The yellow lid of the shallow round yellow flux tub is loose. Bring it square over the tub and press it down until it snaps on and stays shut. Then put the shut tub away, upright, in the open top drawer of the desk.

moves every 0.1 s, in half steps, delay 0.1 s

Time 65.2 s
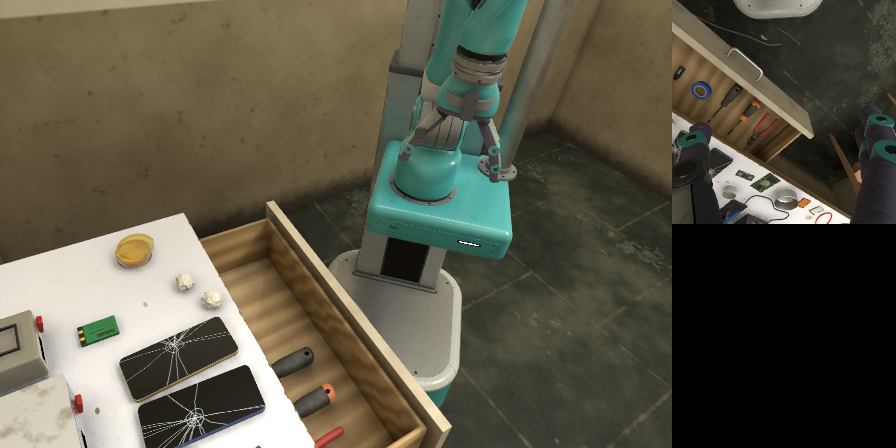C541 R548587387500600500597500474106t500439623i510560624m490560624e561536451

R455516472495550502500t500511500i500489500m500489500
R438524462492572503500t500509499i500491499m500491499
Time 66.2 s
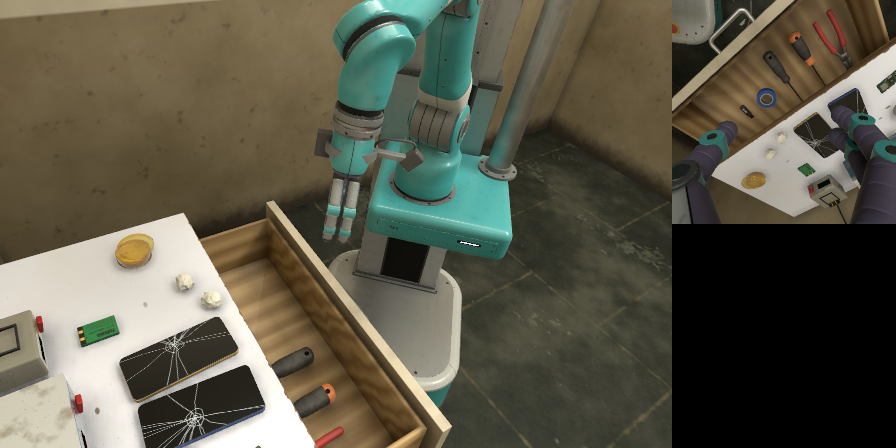C541 R505603371489598486479484403060t500463623i510537624m490537624e546542434

R396540497480594496500
R395540504478594496500t500494499
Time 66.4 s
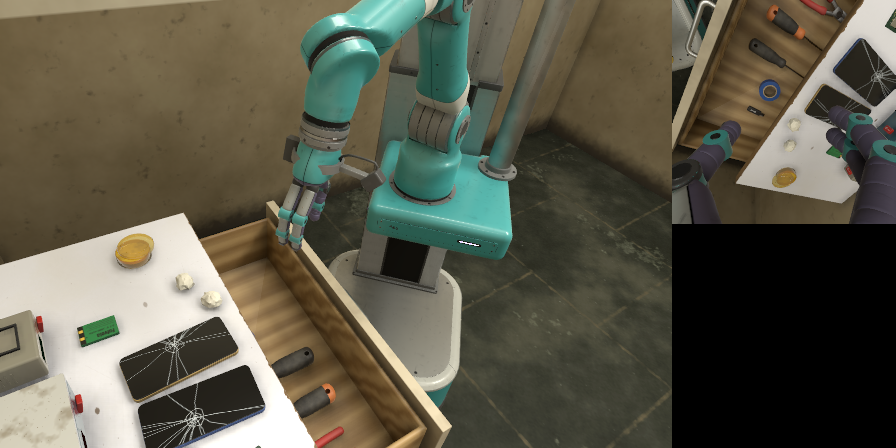C541 R494608371485598484447479418073t500455623i510543623m490543623e541544432

R395540510475594497500i500503500m500503500
R395542514475594497500
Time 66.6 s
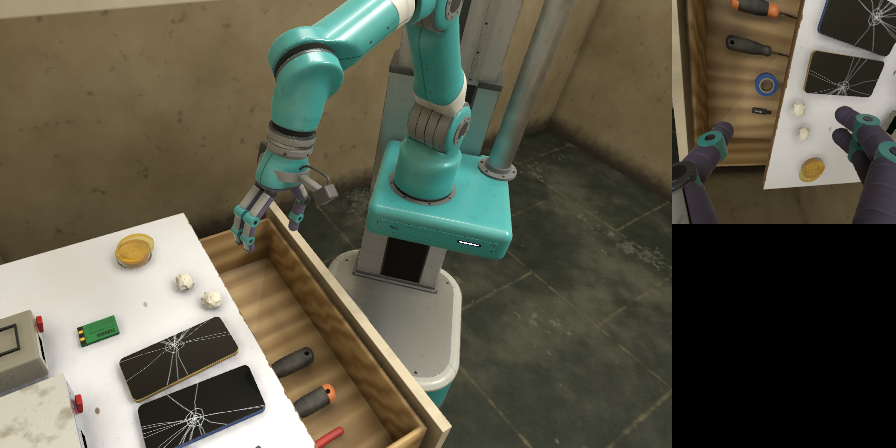C541 R483612372481597482422474442077t500454622i510545623m490545623e536546431

R394542523474592496500
R396544530472592495500
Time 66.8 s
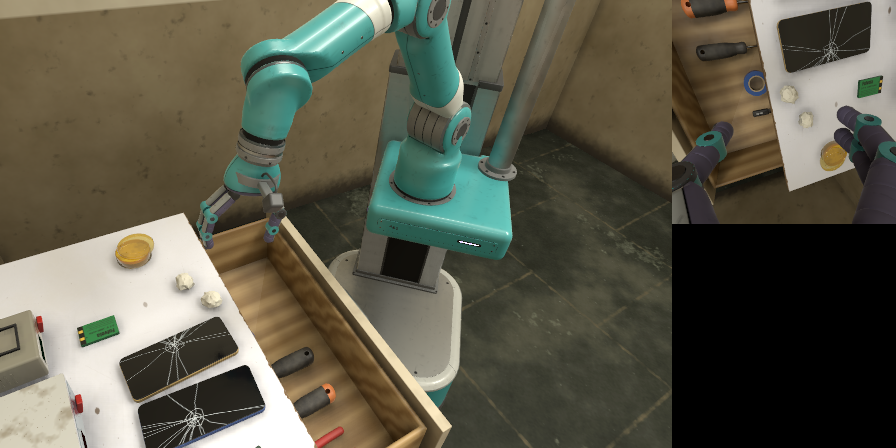C541 R471617374477595480407472475078t500454622i510546623m490546623e531549430

R397544537470594494500
R398544541468594494500
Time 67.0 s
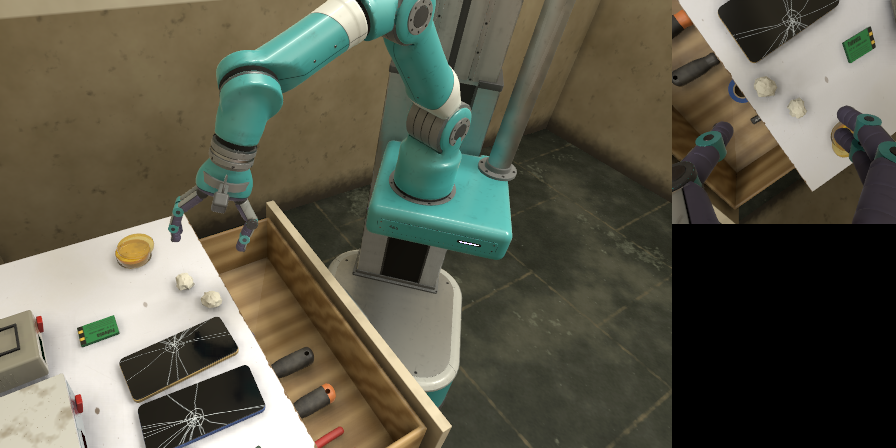C541 R460621378472594479404474511078t500454622i510546623m490546623e526552430

R399544548468592494500
R401544555465590495500
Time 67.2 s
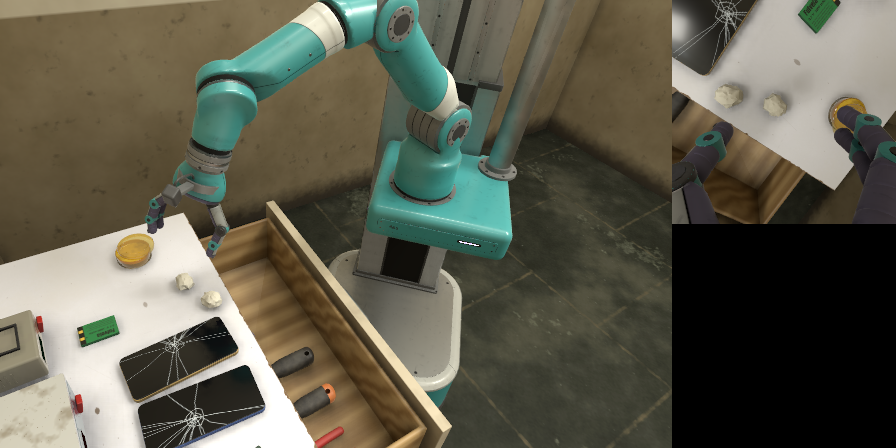C541 R450626383467592478413480545078t500454622i510546623m490546623e520555431

R411542557467584496500
R425536552471572497500
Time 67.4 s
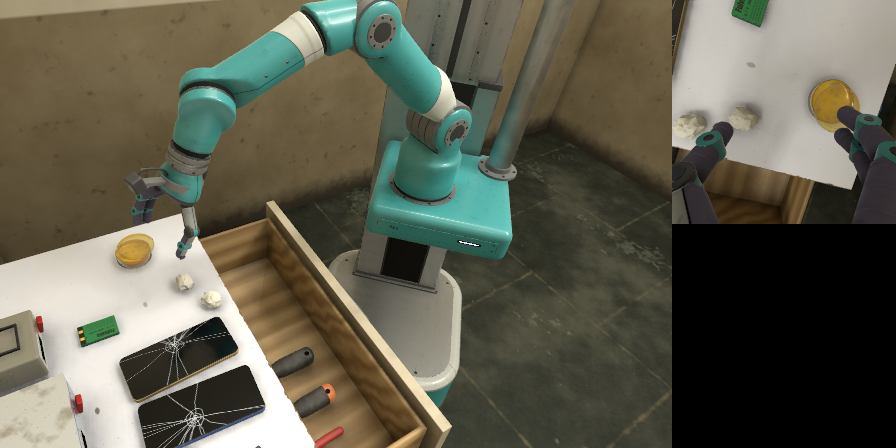C541 R440631389462590478431489572078t500454622i510546623m490546623e515559433

R444528542477556499500
R462518530483538500500
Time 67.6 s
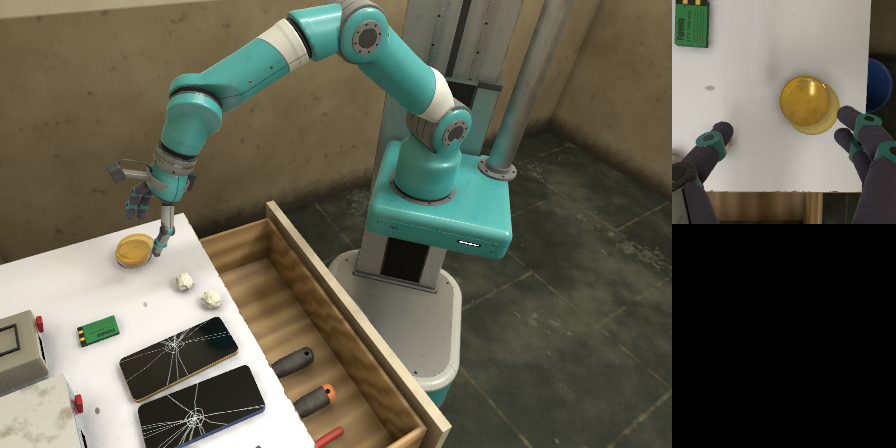C541 R433634394458588479449496586078t500454622i510546623m490546623e512561434

R480510518491522501500
R493504508
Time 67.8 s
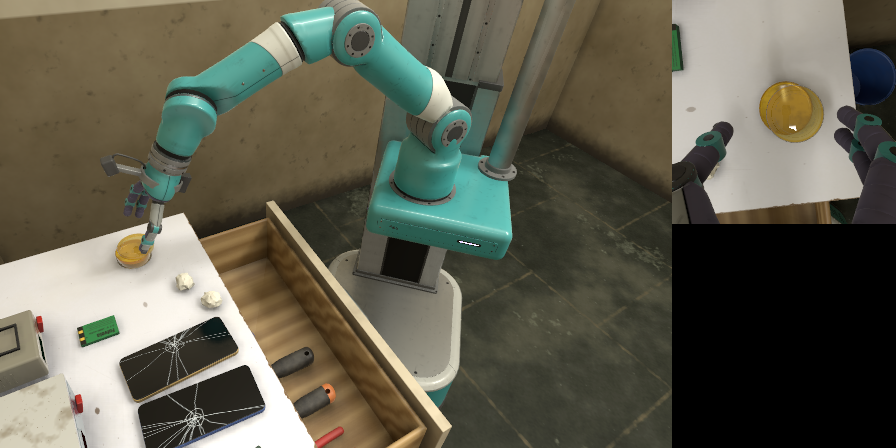C541 R431635396457588479457500590078t500454622i510546623m490546623e511562435

hold
hold
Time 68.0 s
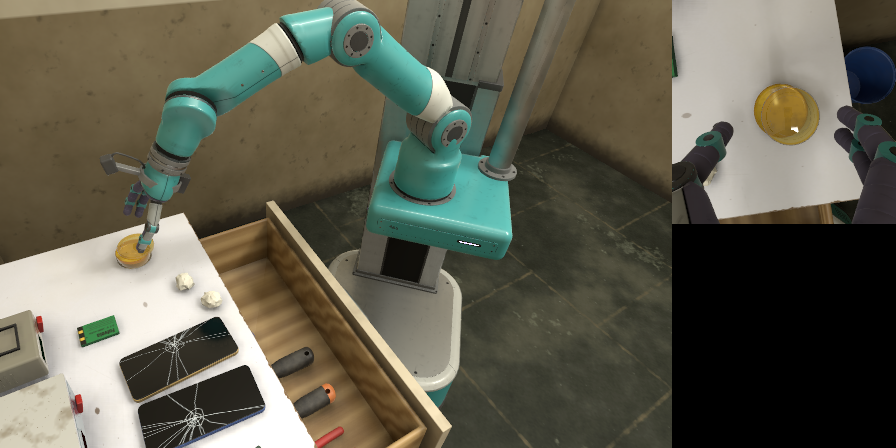C541 R431635397456587479457500590078t500454622i510546623m490546623e511562435

hold
R504506500
R506514500501498498500
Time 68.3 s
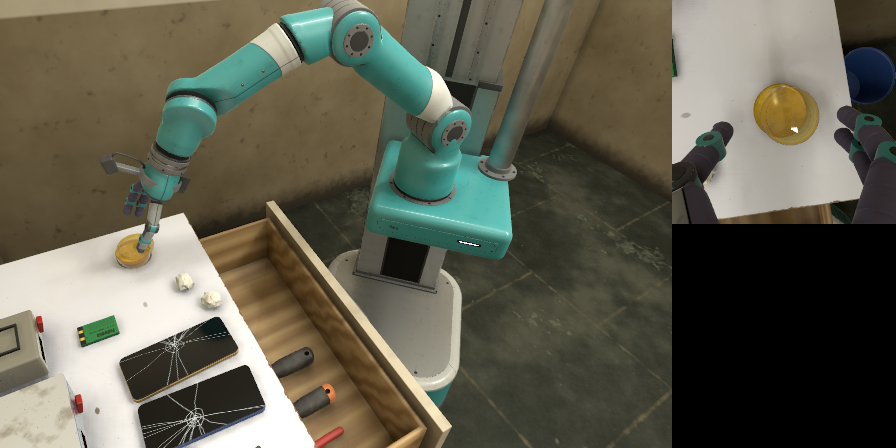C541 R431636397456587479457500590078t500454622i510546623m490546623e511562435

R507522503
R507528503500498500500
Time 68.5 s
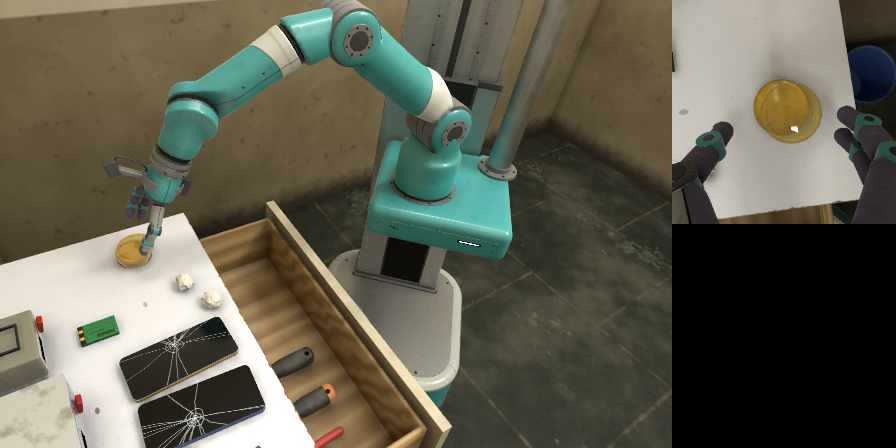C541 R432638397457588479456500590078t500454622i510546623m490546623e511562435

R506528500
R501524496
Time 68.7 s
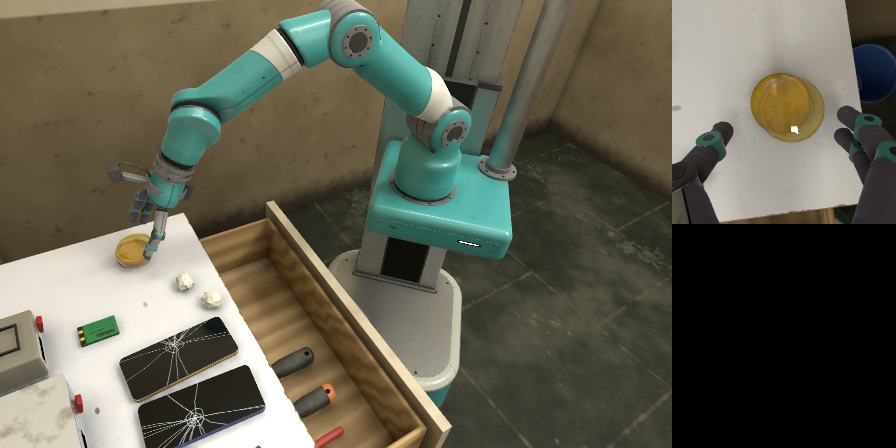C541 R432641397457588479456500590078t500454622i510546623m490546623e510563435

R500514494
R499506491
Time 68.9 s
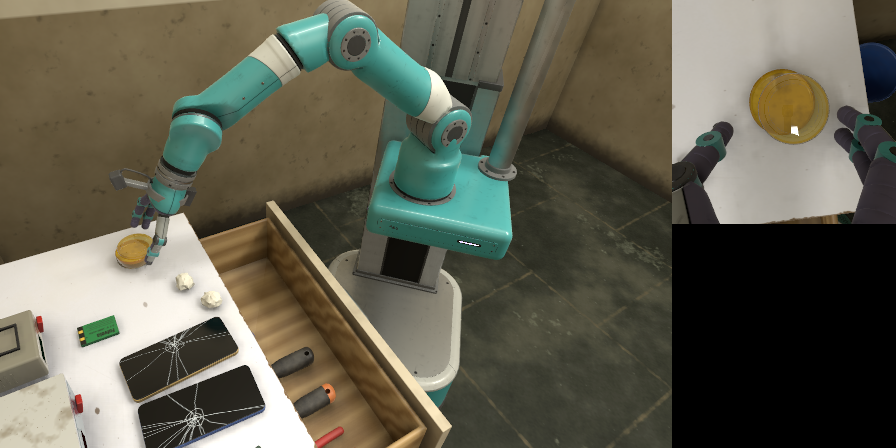C541 R432643396457588479456500590078t500454622i510546623m490546623e510564434

R498502488
R499500487
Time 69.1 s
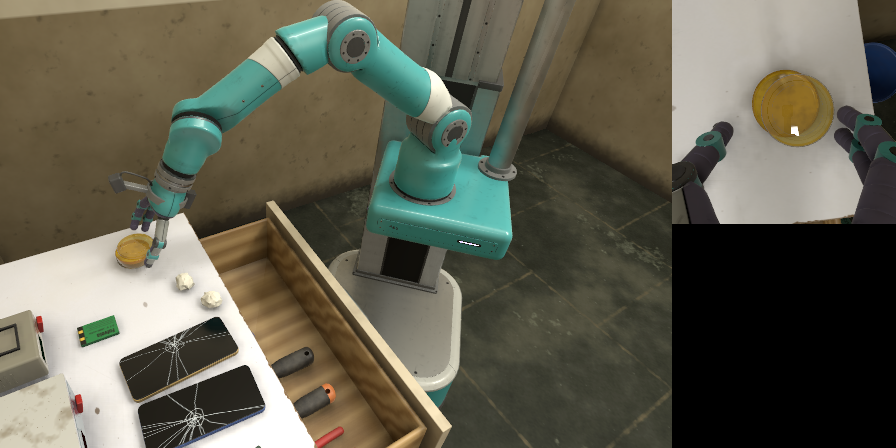C541 R432643395457588479456500590078t500454622i510546623m490546623e509564433

R499500487
R500500489
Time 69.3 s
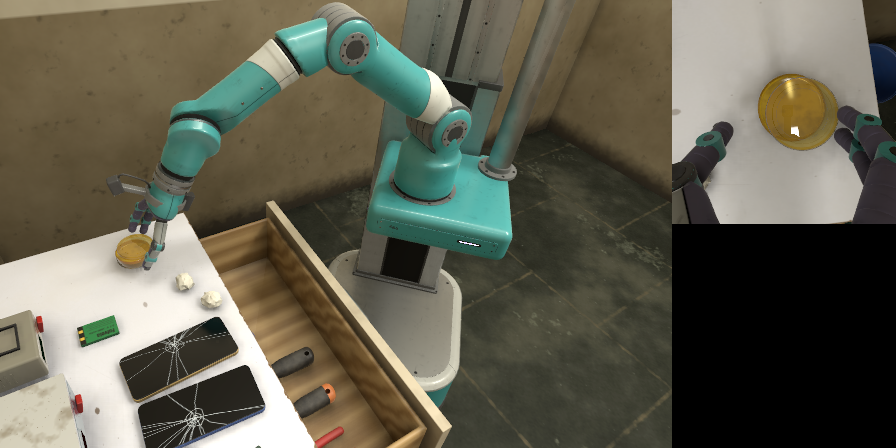C541 R432643394457588479456500590078t500454622i510546623m490546623e509565433

R499500491
R498500493
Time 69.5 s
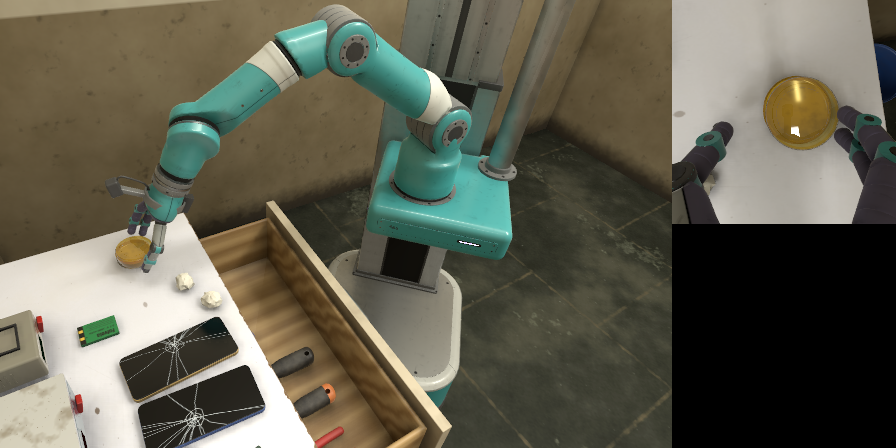C541 R432643393457588479456500590078t500454622i510546623m490546623e509565432

hold
hold
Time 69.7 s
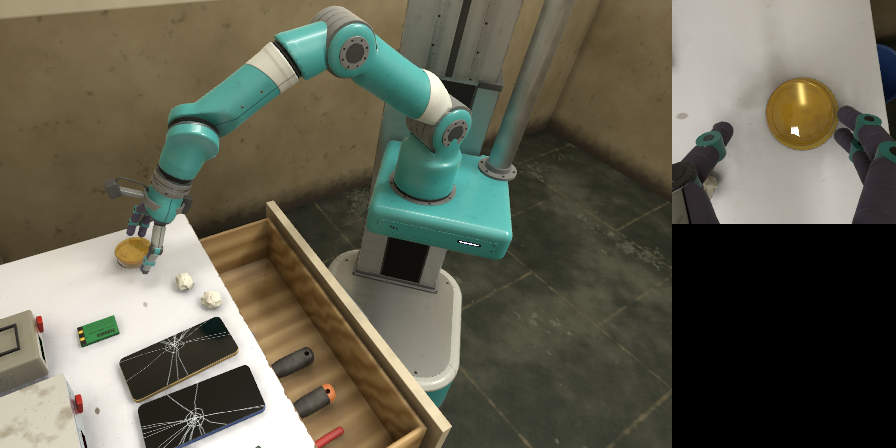C541 R432643392457588479456500590078t500454622i510546623m490546623e509565432

hold
R499488502
R500478500
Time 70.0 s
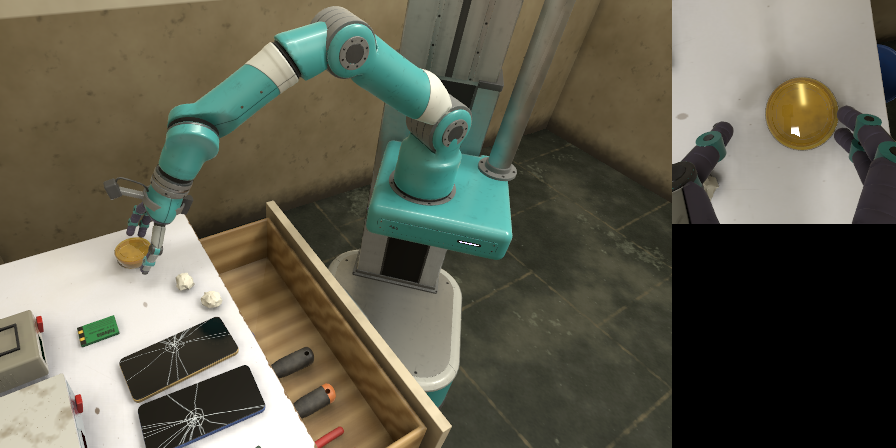C541 R432643392457588479456500590078t500454622i510546623m490546623e509565432

R498478482501500496500
R495486464504500491500
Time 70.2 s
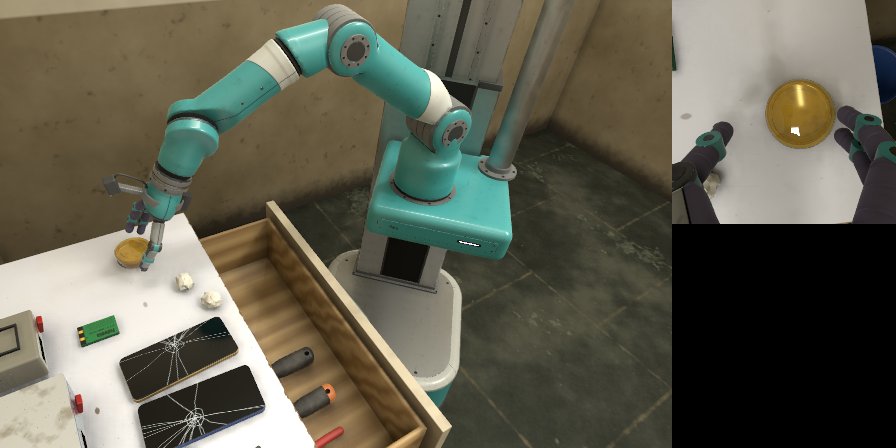C541 R432640392457588479456500590078t500454622i510546623m490546623e510565432

R492498454504500489500
R493506458504500491500
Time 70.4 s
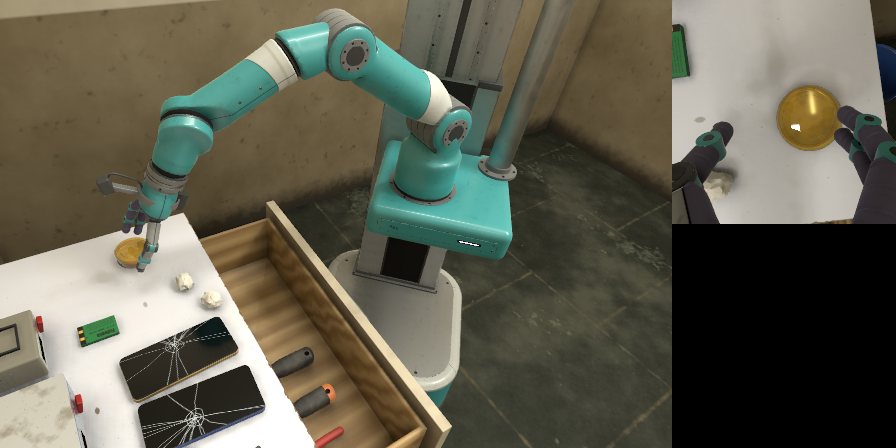C541 R431639387461590480456500590078t500454622i510546623m490546623e508570429

R498510473502500494500
R500512489
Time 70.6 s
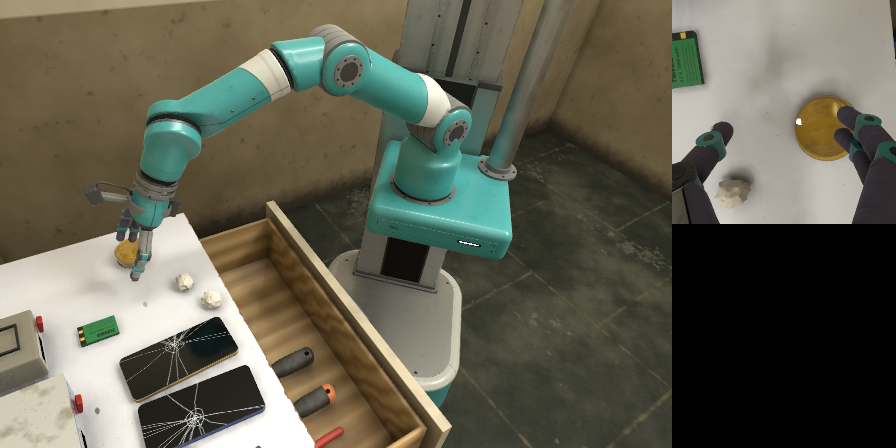C541 R431640383463591482456500590078t500454622i510546623m490546623e506574426

R498514499
R497518501
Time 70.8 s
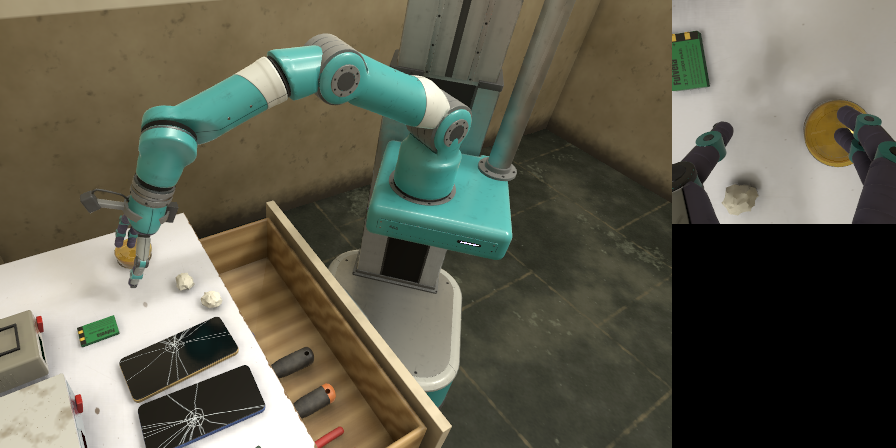C541 R431641383464591482456500590078t500454622i510546623m490546623e506574426

R498520499
R498526499
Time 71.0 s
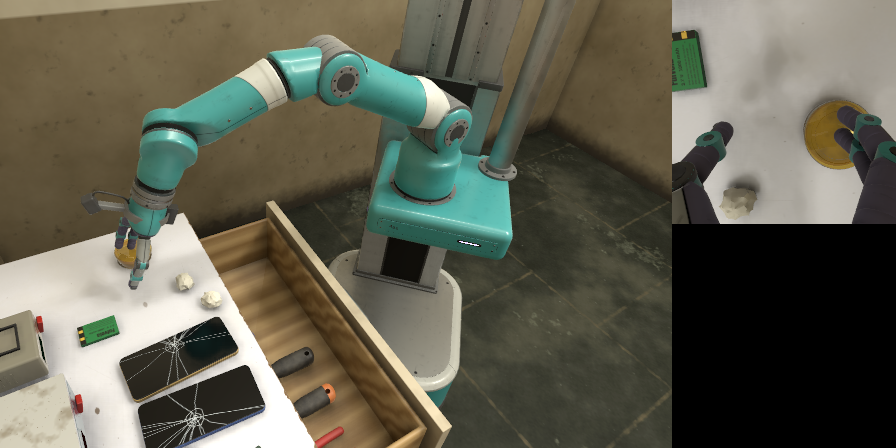C541 R430642383463591482456500590078t500454622i510546623m490546623e506575426

R498530499
R498534499
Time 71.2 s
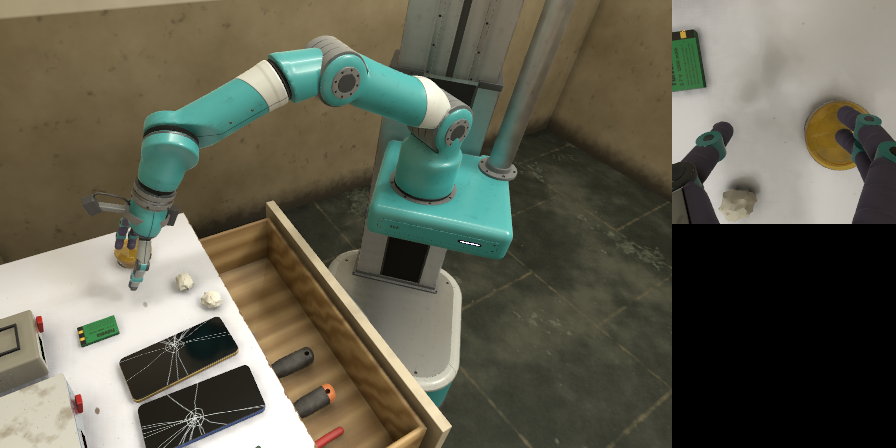C541 R430642383462591483456498590078t500454622i510546623m490546622e506575425

R498534499
R497532501496500494500m500499503
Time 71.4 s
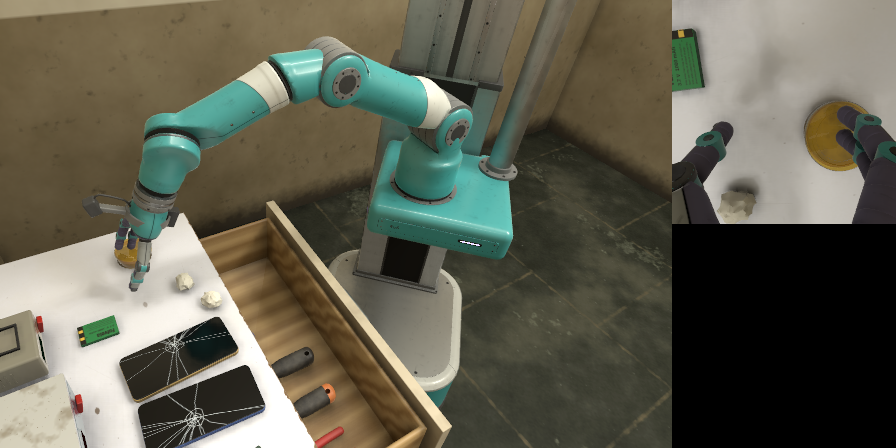C541 R431642382461591484456497590078t500454622i510546623m490547621e506575425

hold
Rm500499504
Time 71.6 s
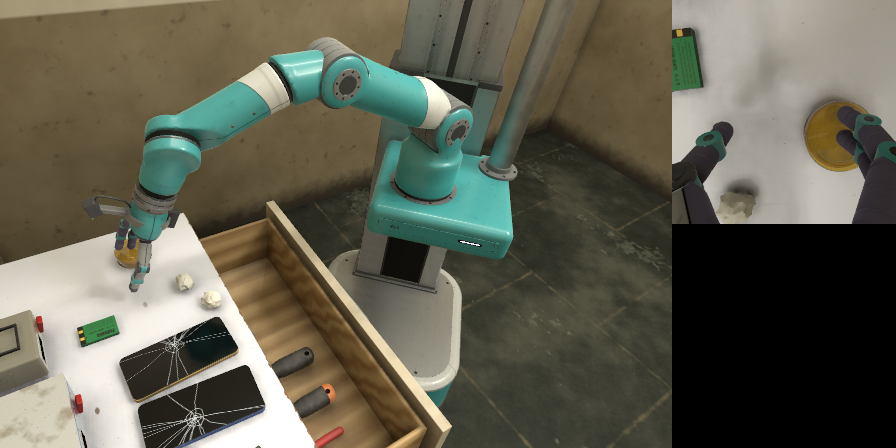C541 R430643383461591485456496590078t500454622i510546623m490546621e506575425

R498530499m500499504
R498520499
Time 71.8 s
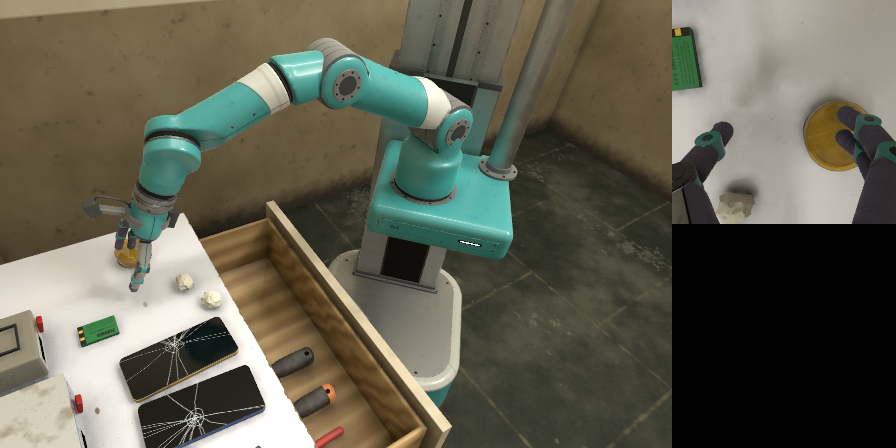C541 R431642383461591485456496590078t500454622i510546623m490546621e506575425

R499510502m500499504
R499498502
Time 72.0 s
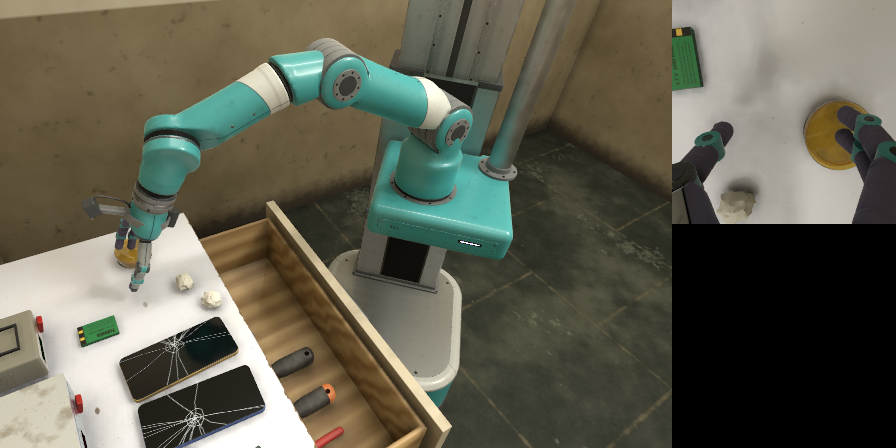C541 R431642383462591485456496590078t500454622i510546623m490545623e506575425

R499488504
R496486511497494497500
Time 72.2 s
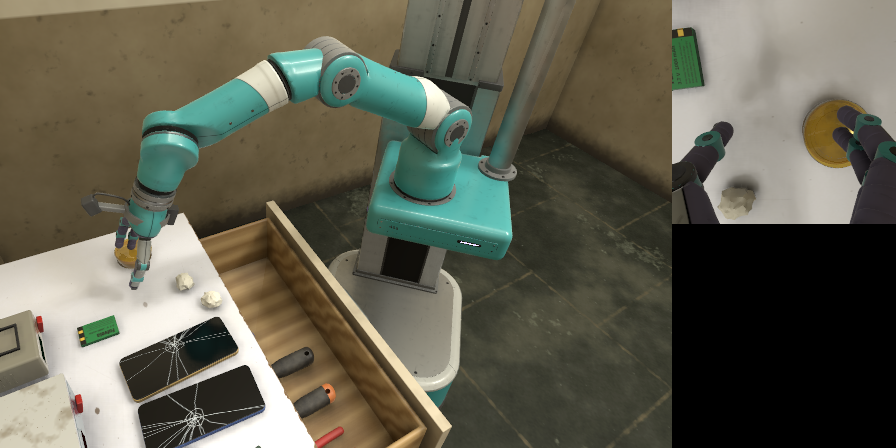C541 R430641383463592484456498590078t500454622i510546623m490545625e506574426

R491490522503488499500m500500499
R487498532506484500500m500500498
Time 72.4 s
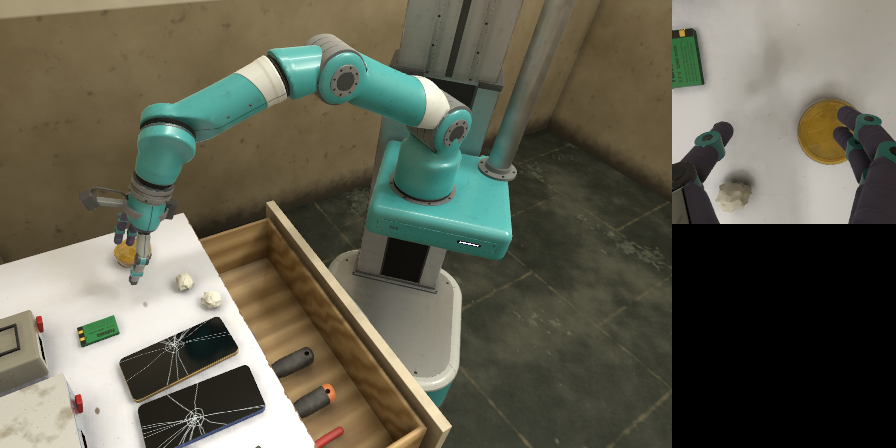C541 R430640385464592483452498588078t500454622i510546623m490545625e506574427

R485504537506482500500
R486510535506482500500
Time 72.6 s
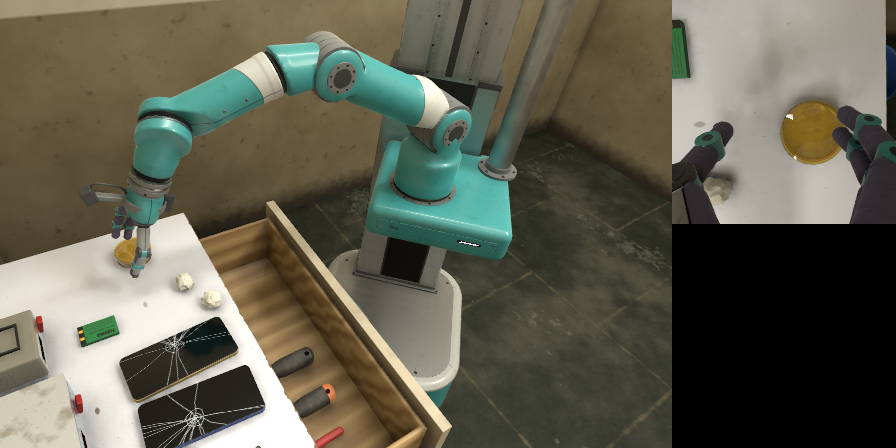C541 R428640389465592483446495584077t500454622i510546623m490545624e505574429

R489516528506486500500
R493520517504492500500
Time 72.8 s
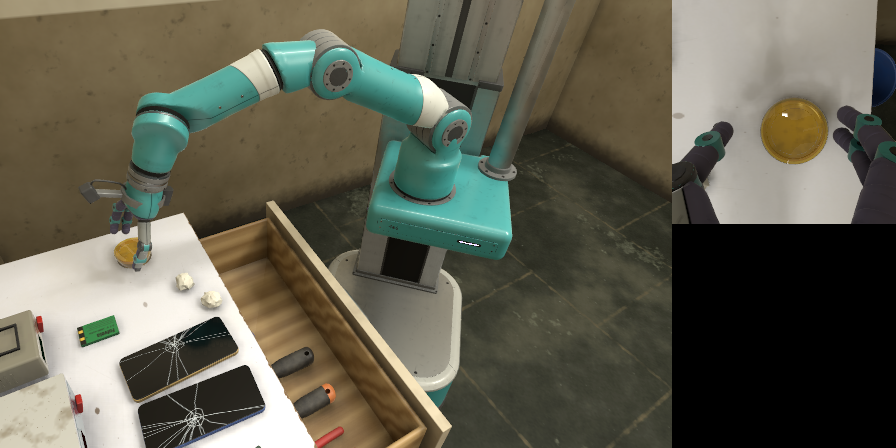C541 R427642393466593483442493581078t500454622i510546623m490545623e504574431

R498520506
R500516500
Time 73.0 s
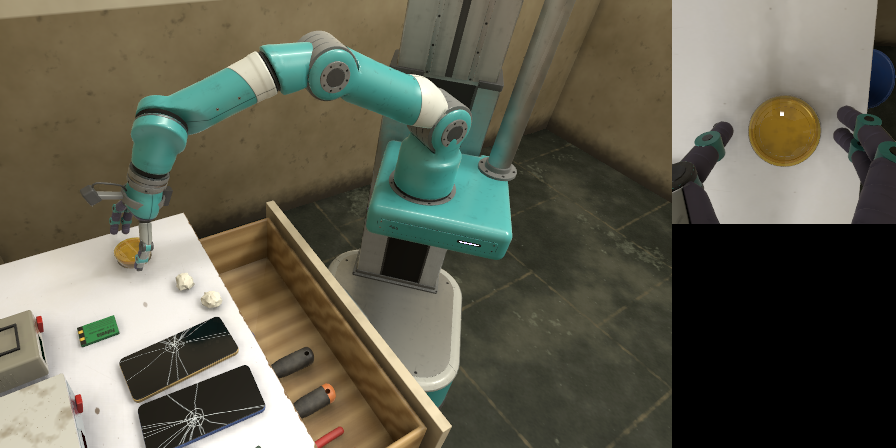C541 R427644393467593483441493580078t500454622i510546623m490545623e503575431

R501510498
hold
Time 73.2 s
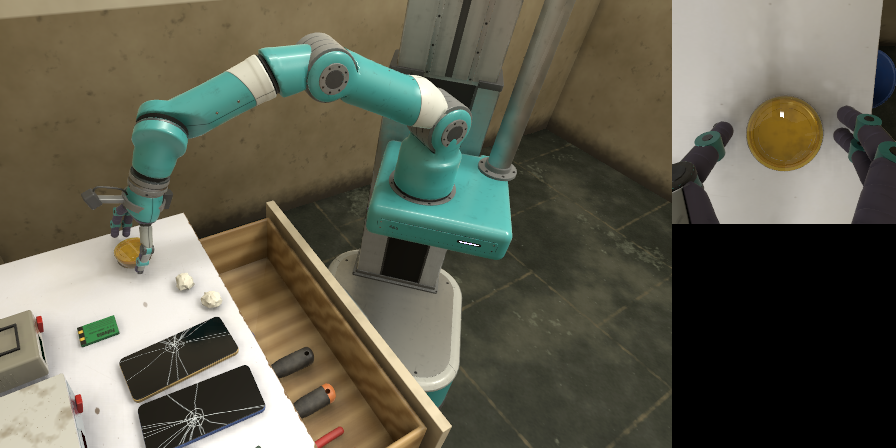C541 R427645393467593483441493580078t500454622i510546623m490545623e503576431

R500502500
hold
hold
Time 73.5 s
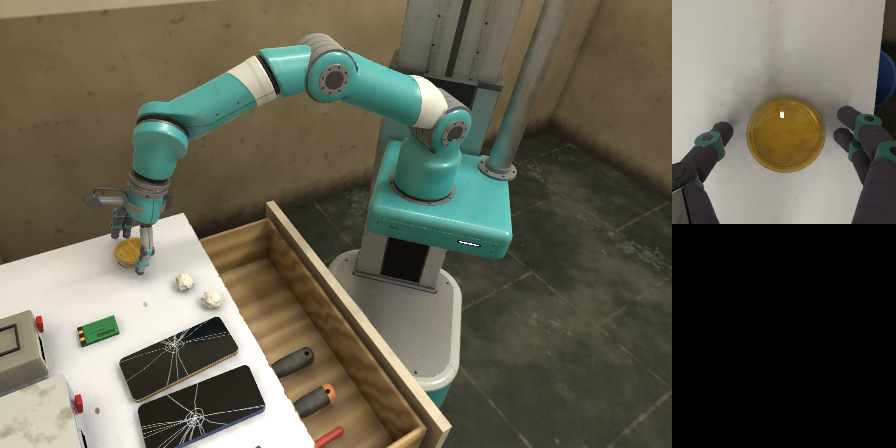C541 R427645393467593484441493580078t500454622i510546623m490545623e503576431

Rt500508501i500497500m500493501
hold
Rt500508501
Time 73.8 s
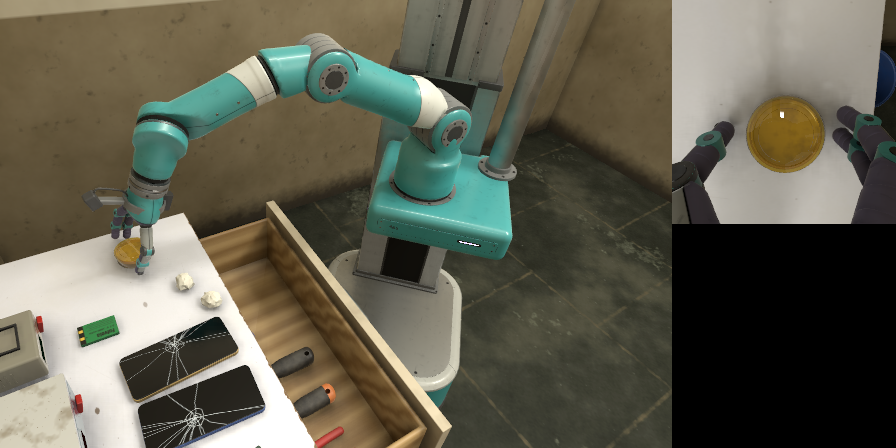C541 R427645393467593484441493580070t500458623i510544623m490541624e503576431

Rt500507500i500499500m500493500
Rt500506500m500494500
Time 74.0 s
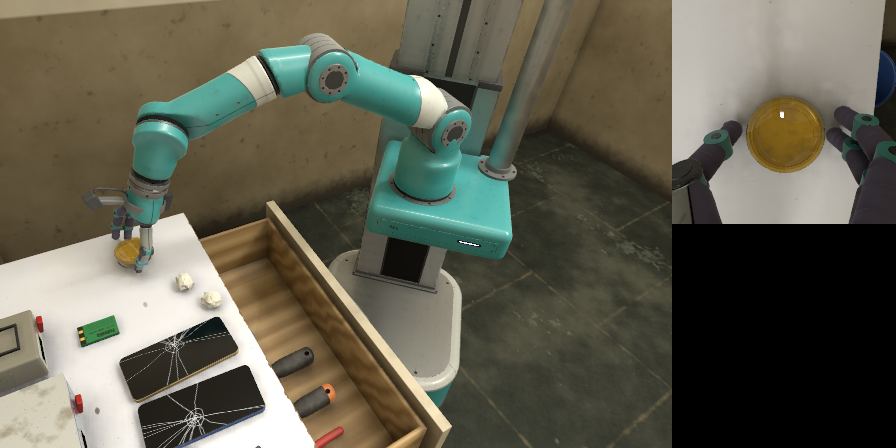C541 R427645393467593484441493580065t500462623i510543623m490538624e503576431

Rm500494500
Rt500504500m500494500
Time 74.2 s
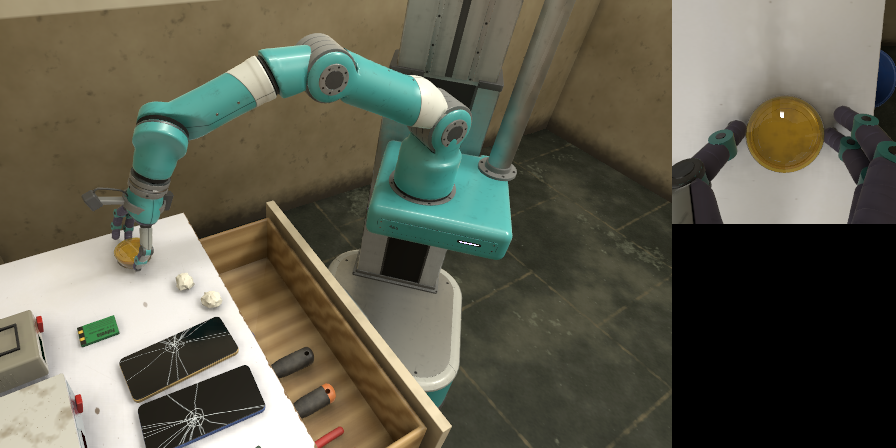C541 R427645393467593484441493580060t500465623i510543623m490535624e503576431

Rm500494500
Rt500504499m500494499
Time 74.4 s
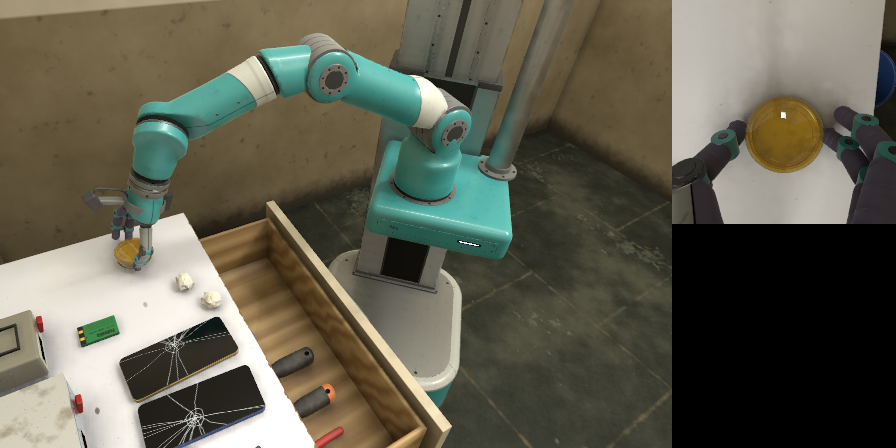C541 R427645393467593484441493580059t500465623i510543623m490534624e503576431

Rt500504499
Rt500505499
Rt500506499m500495500
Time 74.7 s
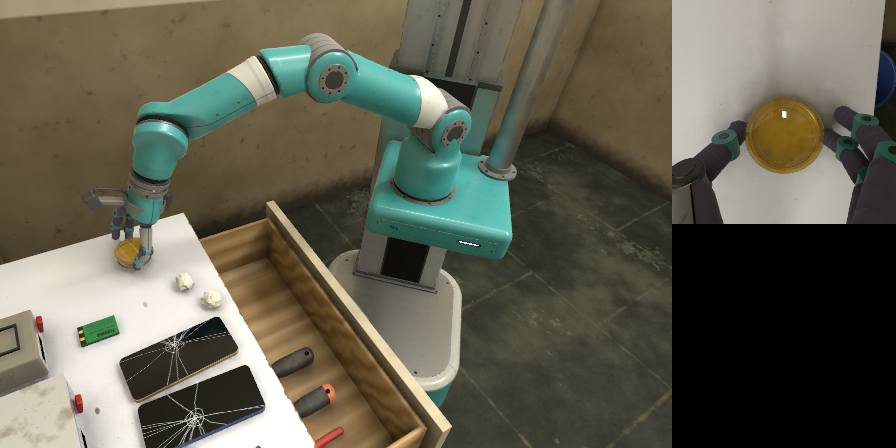C541 R427645393467593484441493580058t500466623i510543623m490534624e503576431

R500498500t500507499
R502486501
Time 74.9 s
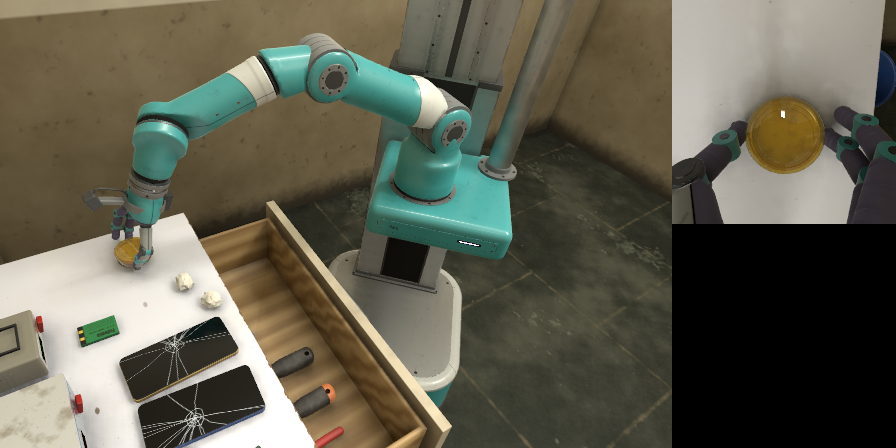C541 R427645393467593484441493580057t500467622i510543623m490534624e503576431

R507474503
R522462509500496500500
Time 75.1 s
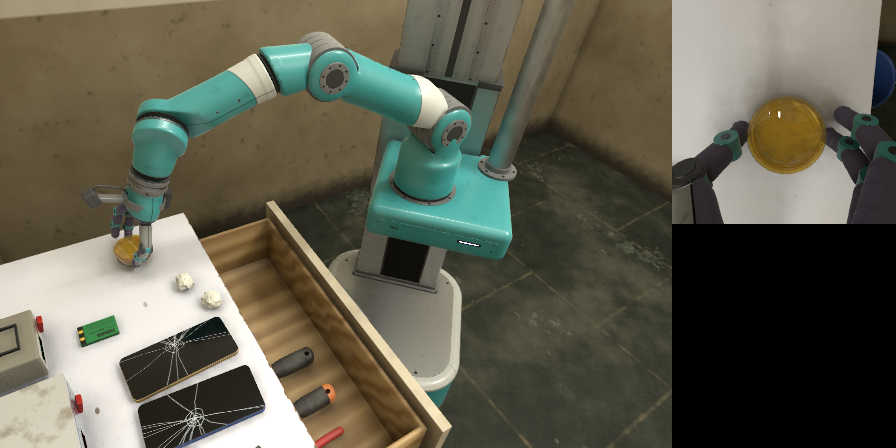C541 R427643393466593484441493580057t500468622i510543623m490535624e504574431

R538456513500490500500
R555466520500480500500
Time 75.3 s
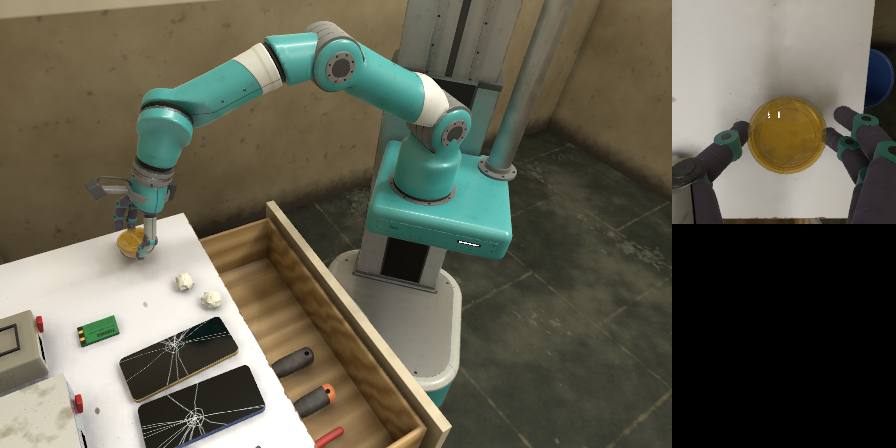C541 R431638395467593482438493578057t500468622i510543623m490535624e507568433

R563484525500472500500
R567494527500468500500
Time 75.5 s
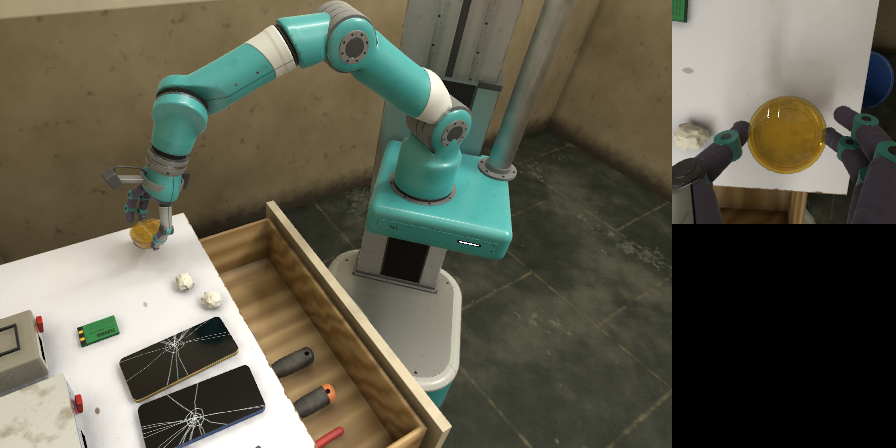C541 R438636397468592479430493571057t500468622i510543623m490535624e512561436

R567498527501466498500
R567500527501466498500
